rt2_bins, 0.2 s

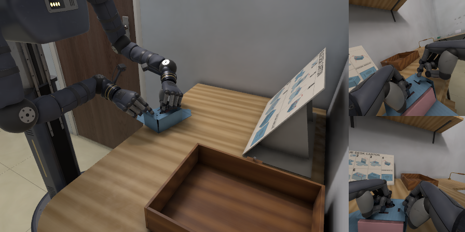R 369 44 71, 70 23 -68, 64 -61 46, 0, tips 21 44 80, 17 49 125, 7 44 74, -10 40 66, -22 39 60. L 402 83 49, -1 -56 -83, -62 65 -44, 0, tips 21 -45 80, 17 -47 124, 6 -43 74, -10 -40 66, -22 -39 60. Base. Camera 698 -604 478, -30 81 -51, 94 34 0

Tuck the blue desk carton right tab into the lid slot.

0 128 128 128 128 128 128 255 128 128 128 127 130 129 128 128 128 128 128 128 128 128 128 128 128 128 128 128 128 255 128 128 128 128 127 129 128 128 128 128 128 128 128 128 128 128 128 128
